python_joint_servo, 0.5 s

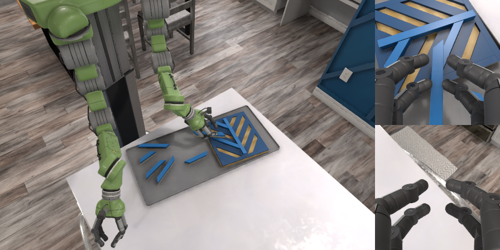R joints 30 -8 44 79 136 84 -90, 533 -546 118, 43 -61 -67, -82 -57 0, 22, tips 18 -19 147, 18 19 147, -18 18 146, -18 -18 147. L joints -38 -22 71 57 103 113 -58, 522 61 92, 52 41 -75, 62 -79 0, 21, tips 18 19 146, 18 -19 147, -18 -14 145, -18 14 145. Torso joints 805. Base. Camera 893 -579 1108, -38 47 -80, 77 63 1
right.servo_j([0.515, -0.138, 0.766, 1.383, 2.372, 1.472, -1.574])
right.gripper.move(0.022)
right.move_thumb(0.018, -0.019, 0.147)
right.move_index(0.018, 0.019, 0.147)
right.move_middle(-0.018, 0.018, 0.146)
right.move_ring(-0.018, -0.018, 0.147)
left.servo_j([-0.656, -0.385, 1.235, 1.000, 1.794, 1.976, -1.019])
left.gripper.move(0.021)
left.move_thumb(0.018, 0.019, 0.146)
left.move_index(0.018, -0.019, 0.147)
left.move_middle(-0.018, -0.014, 0.145)
left.move_ring(-0.018, 0.014, 0.145)
torso.move(0.805)
base.move(0.000, 0.000, 0.000)

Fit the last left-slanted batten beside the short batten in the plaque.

right.servo_j([0.516, -0.137, 0.764, 1.381, 2.372, 1.471, -1.573])
right.move_middle(-0.018, 0.019, 0.146)
right.move_ring(-0.018, -0.019, 0.146)
left.servo_j([-0.436, -0.629, 1.237, 1.266, 2.176, 1.584, -1.297])
left.move_middle(-0.018, 0.003, 0.138)
left.move_ring(-0.018, -0.002, 0.138)
